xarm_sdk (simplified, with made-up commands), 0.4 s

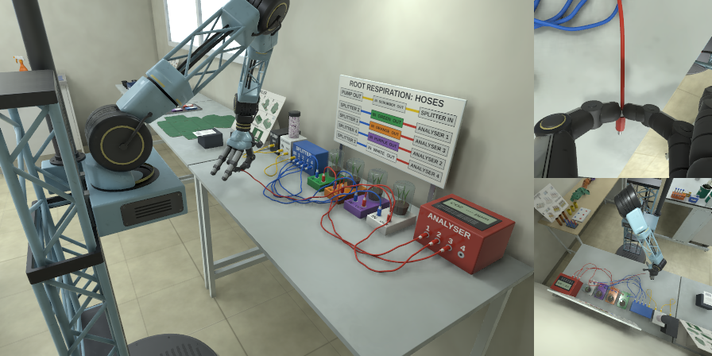R 534 331 77, -12 0 -99, -94 -33 11, 1, tips 0 -15 158, 30 116 165, 0 9 160, -30 121 161. Base. Camera -22 -839 659, 46 78 -43, 86 -51 0
arm.set_servo_cartesian([533.8, 330.9, 77.1, 173.6, 2.3, -71.0])
arm.set_gripper_position(4)
arm.move_thumb(0.0, -14.6, 158.0)
arm.move_index(30.3, 115.6, 164.7)
arm.move_middle(0.0, 9.4, 160.5)
arm.move_ring(-30.3, 120.6, 160.8)
base.move(0.0, 0.0, 0.0)

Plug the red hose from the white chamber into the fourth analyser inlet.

arm.set_servo_cartesian([524.1, 245.9, 160.6, 167.0, -6.7, -73.4])
arm.set_gripper_position(0)
arm.move_thumb(0.0, -10.6, 155.7)
arm.move_index(30.3, 120.2, 160.7)
arm.move_middle(0.0, 3.2, 157.4)
arm.move_ring(-30.3, 120.5, 161.1)
